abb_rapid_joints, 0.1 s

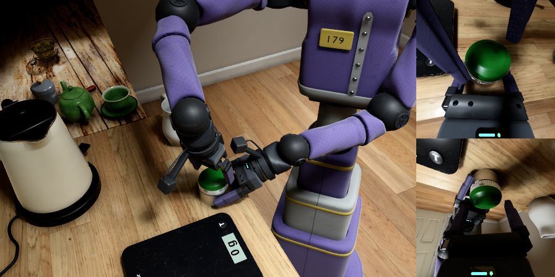R joints 94 42 -115 80 107 -78 -135, 361 -195 76, -27 5 -96, -19 -98 0, 68. L joints 19 -9 -47 73 23 -26 161, 357 -192 18, 51 -75 -42, -83 -56 0, 61. Torso joints 467. Camera 833 39 632, -67 -34 -66, -39 92 -7
T_ROB_R: MoveAbsJ [94.4,41.8,-115.3,80.4,107.4,-77.6,-135.5], vmax, fine, tool0;
T_ROB_R: g_MoveTo 68.0;
T_ROB_L: MoveAbsJ [18.5,-9.0,-47.4,72.6,23.1,-26.0,160.8], vmax, fine, tool0;
T_ROB_L: g_MoveTo 60.6;
Set_torso [467.3];

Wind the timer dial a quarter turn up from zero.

T_ROB_R: MoveAbsJ [93.2,41.3,-115.2,78.8,107.4,-77.2,-136.7], vmax, fine, tool0;
T_ROB_L: MoveAbsJ [18.5,-9.0,-47.3,72.7,23.0,-26.1,160.9], vmax, fine, tool0;
T_ROB_L: g_MoveTo 50.7;
